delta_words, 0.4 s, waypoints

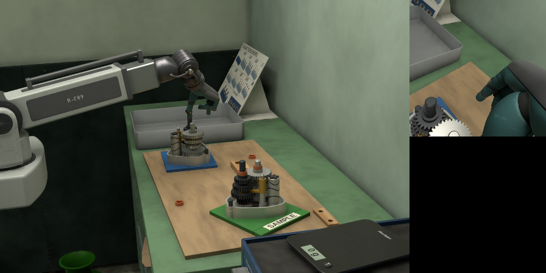R -37 509 1817, -23 94 24, 81 5 58, 35, tips 15 10 122, 15 83 123, 7 36 86, -8 31 78, -18 32 70. Base. Camera 695, -1 31 95, 100 4 0

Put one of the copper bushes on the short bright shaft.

R right 86 down 40 away 10 tipaway 0 close 13t500510500i500491500m500500500r500500499l500500501 B500500500
